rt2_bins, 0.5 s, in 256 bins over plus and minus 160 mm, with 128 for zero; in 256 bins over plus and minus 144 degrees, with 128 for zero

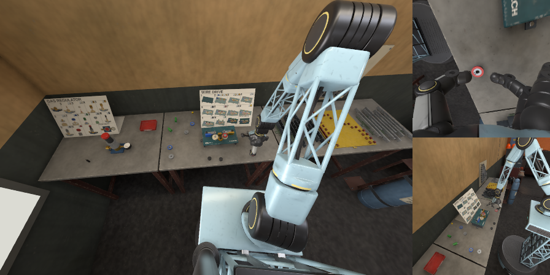R 526 -74 918, 0 0 -100, 99 -13 0, 36, tips 0 -31 158, 30 125 157, 0 29 160, -30 125 157. Base. Camera 12 209 1771, 56 4 -83, 7 -100 0

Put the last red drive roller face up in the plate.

0 121 113 110 128 128 133 194 128 128 128 128 128 128 128 128 128 128 128 128 128 128 128
